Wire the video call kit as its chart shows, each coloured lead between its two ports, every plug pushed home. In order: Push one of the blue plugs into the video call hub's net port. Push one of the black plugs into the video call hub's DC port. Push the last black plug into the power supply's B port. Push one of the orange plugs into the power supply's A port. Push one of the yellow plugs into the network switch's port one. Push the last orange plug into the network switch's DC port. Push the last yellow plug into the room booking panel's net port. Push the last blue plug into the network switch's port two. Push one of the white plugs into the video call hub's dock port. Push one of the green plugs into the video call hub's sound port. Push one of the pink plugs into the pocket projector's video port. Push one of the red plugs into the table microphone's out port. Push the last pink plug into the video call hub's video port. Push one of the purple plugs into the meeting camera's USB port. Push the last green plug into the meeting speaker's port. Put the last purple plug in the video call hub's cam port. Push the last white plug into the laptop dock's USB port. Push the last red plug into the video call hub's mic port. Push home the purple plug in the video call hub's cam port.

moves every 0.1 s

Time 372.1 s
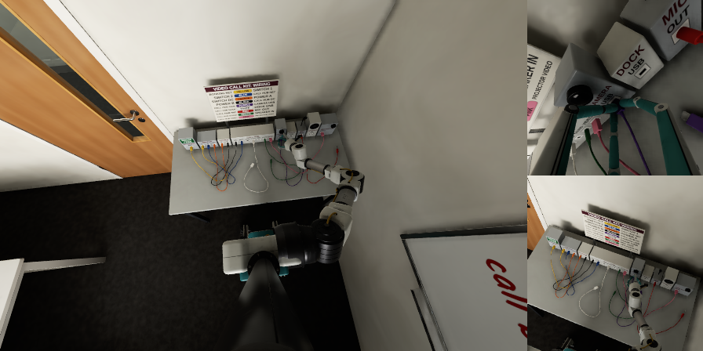C570 R523790430468563571523578442008t500499695i514508699m487504700e592701313

R498498495t500496501i501501500m498502500
R499496492t500496501i501501500m498502500
R499491489t500487502i505504500m495504500
R501485485t500486503i506504500m497504500
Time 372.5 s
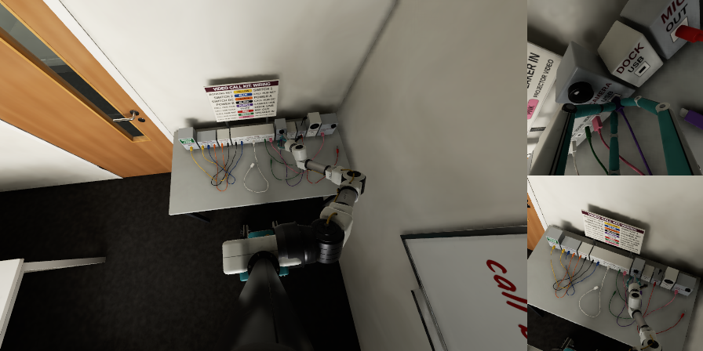C570 R523789427468562571523578442017t500493696i517510700m484507700e593701311

R498483478t500488503
R493488466t500494502i501500500
R486494454501502500500i497498500
R482498445502506500500i496498500
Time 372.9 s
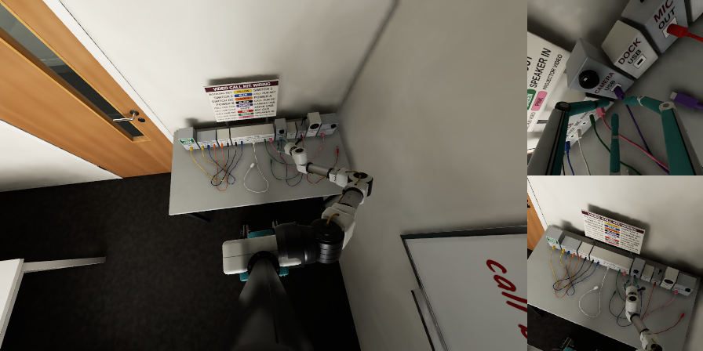C570 R521786418469562572523578442030t500480699i521512699m482510700e599698308

R479499440504510500500t500499500
R477498438506515501500
R477499438508518501500
R476499438509520501500
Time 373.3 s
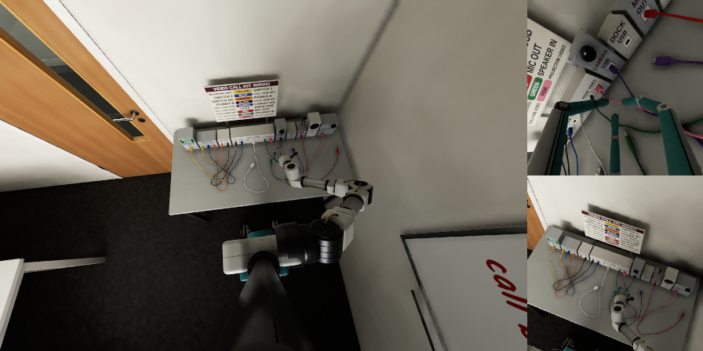C570 R515785399479558579514581443028t500480699i518511699m482510700e600706300

R476501439509519501500e479537481
R477503439507516500500
R480506445506512500500
R484510453
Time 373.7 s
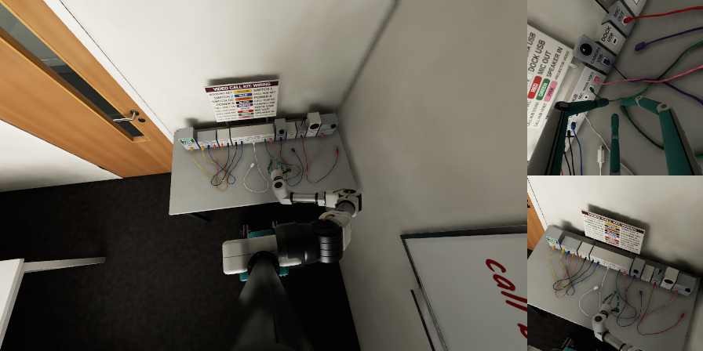C570 R510786382493552585504585448028t500479699i518511699m482510700e593719294

R489511465
R492511475
R495509484
hold
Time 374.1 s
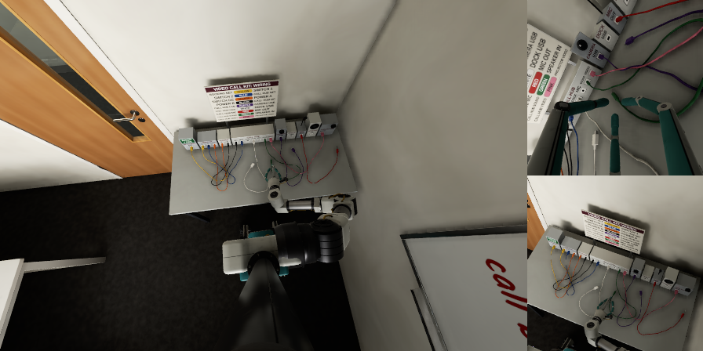C570 R506790371497550587502587450028t500479699i518511699m482510700e590724290

hold
hold
hold
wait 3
R497501515500503500500t500501500i499499500m503499499
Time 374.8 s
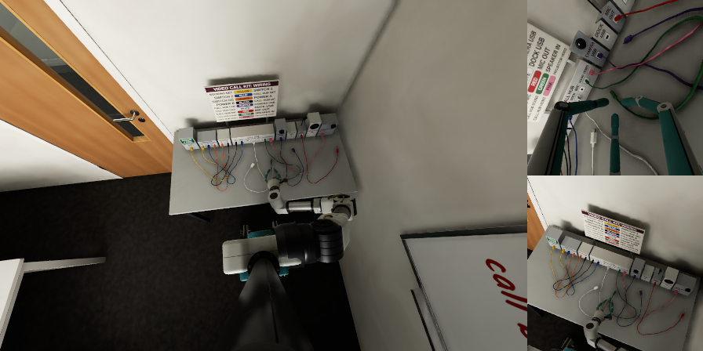C570 R506791369497550587502587450028t500479699i518511699m482510700e590724290

R496504529500505500500t500506498i493495497m509495497
R494509538500505500500t500502500i498499500m502499500
R495513536t500503499i496497499m504498499
R497516526t500507498i491495497m509495497
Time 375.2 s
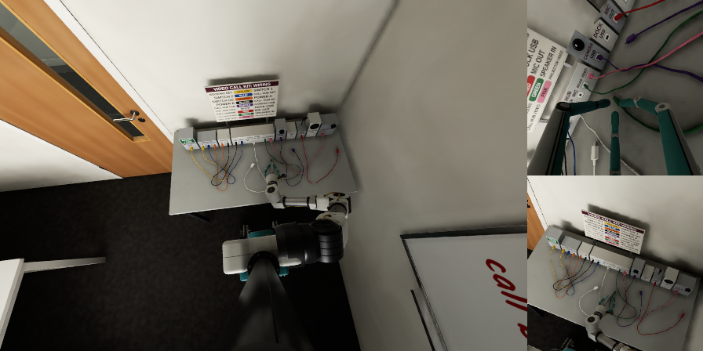C570 R505794380501550587500587450020t500483699i514508699m487508699e584726293

R499514516t500500501i501501501m498501501
R499510507
Rt500495502i507504503
hold
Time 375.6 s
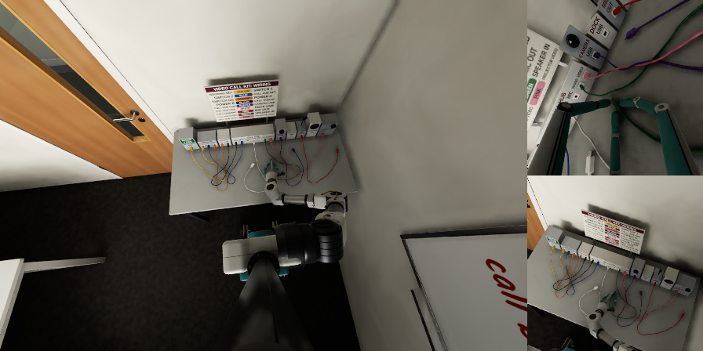C570 R505798384501550587500587450021t500483700i515509699m486508700e582727295

hold
hold
R499500499t500505500i496497500m505497500
R499502499
R499503499t500505500i495497500m505497500
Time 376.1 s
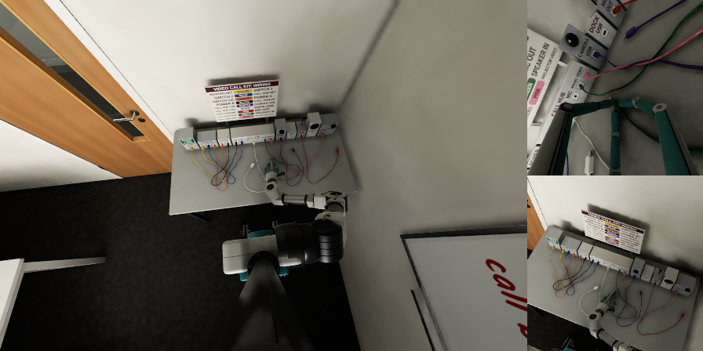C570 R505799384501550587500587450013t500487700i512506700m489506700e582727295

R500503499t500501500i499500500m501499500
R500502499t500503499i496499499m504498499
Rt500503499i496499499m504499499
hold
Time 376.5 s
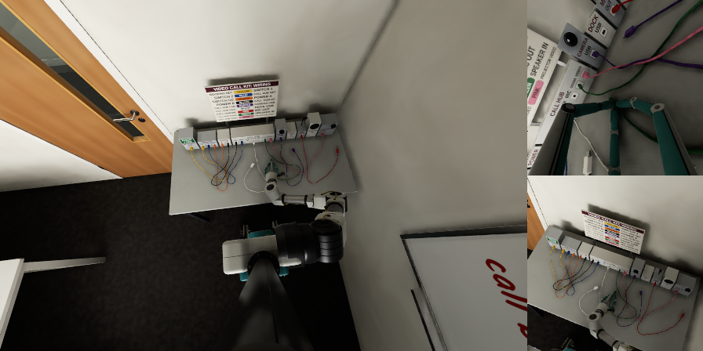C570 R505799384501550587500587450006t500490699i509503699m492503699e581727295

Rm503500499
hold
hold
R499493499e504496504
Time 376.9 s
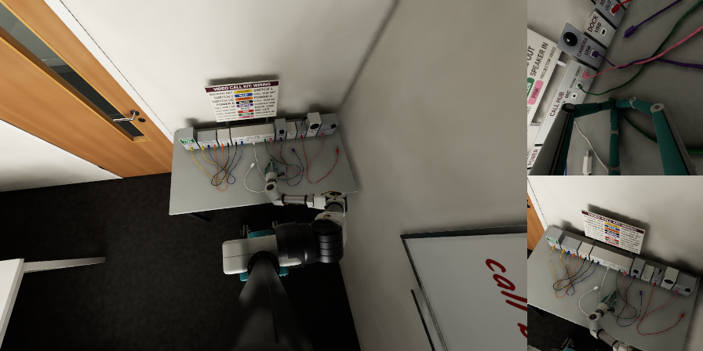C570 R505800384501550587500587450006t500491699i509503699m492503699e581727294

R499486499
R499479500
R499476499
R499473499
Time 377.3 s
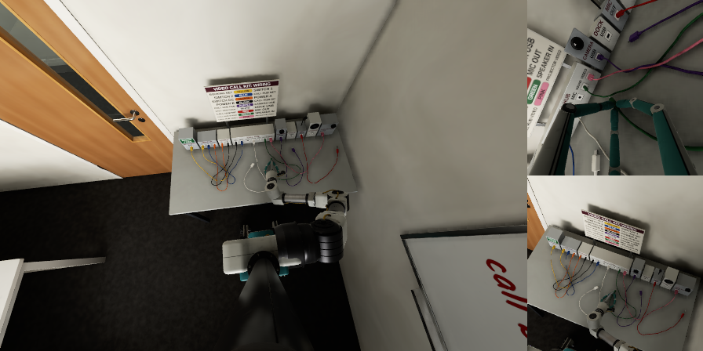C570 R505793384501550586500586450006t500491699i509504699m492503699e583725296

R499471499
R499474499
R500479499
R499487499
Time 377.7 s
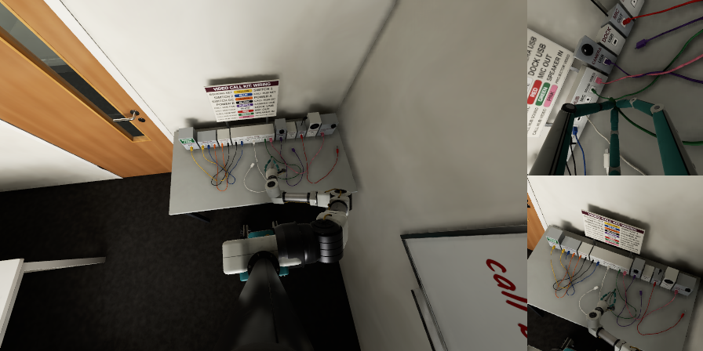C570 R505785384501550586500586450006t500491699i509504699m492503699e586723296

hold
hold
hold
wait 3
R510496503
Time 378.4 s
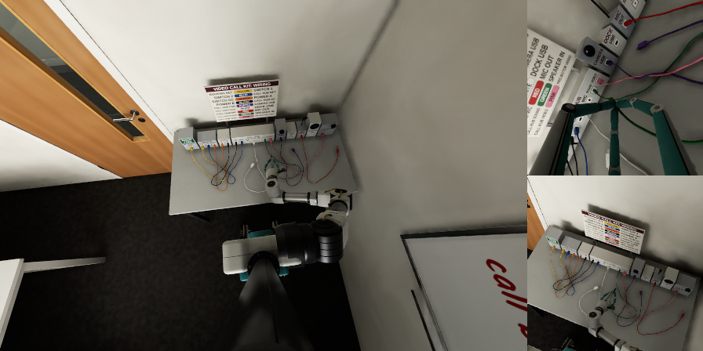C570 R505785384501550587500587450006t500491699i509504699m492503699e586723297

R522494508
R539493515
R549495519500499501500
R558496522501498501500e541468493
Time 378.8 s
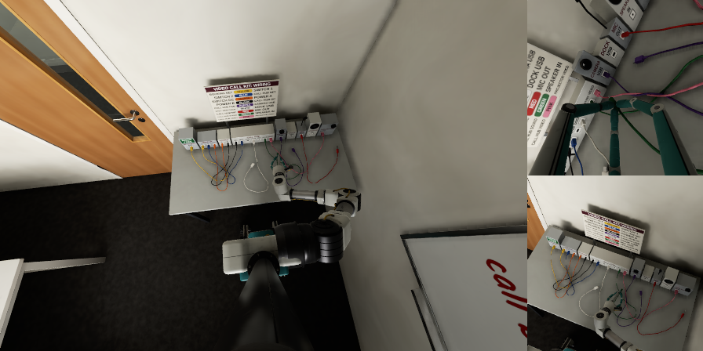C570 R516783388501550587499587450006t500491699i509504699m492503699e594718295

R561497523502497500500e540466491
R563499523502496500500e538466489
R563500523502496500500e534468487
R563500523502495500500e531470487
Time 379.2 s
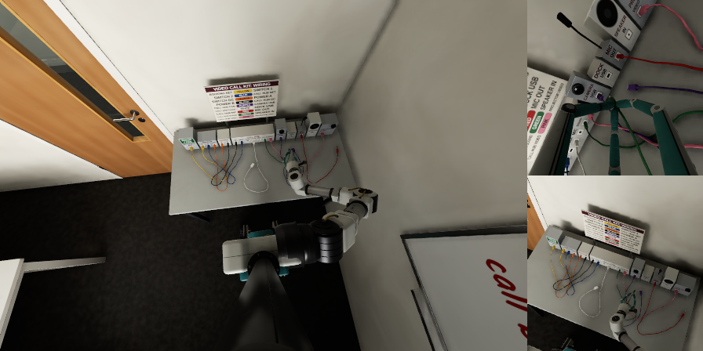C570 R539783397497548588501588452006t500491699i509504699m492503699e606707292

R563500524503495500500e527473487
R563500524503495500500
R563500524502495500500
R563500524502496500500
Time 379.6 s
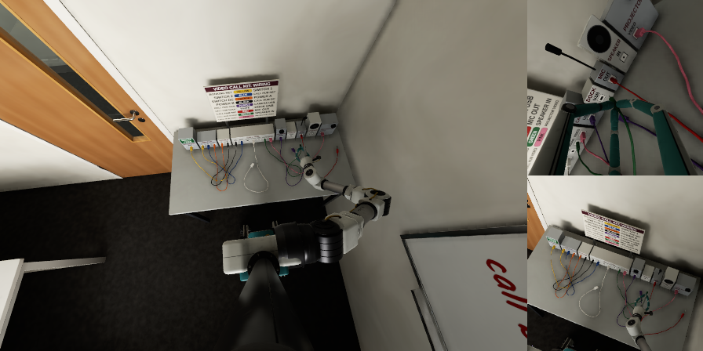C570 R557783405493545589503589455006t500491699i509504699m492503699e613699288

R562500525502496500500
R558504528
R553507532
R539512533e488504518
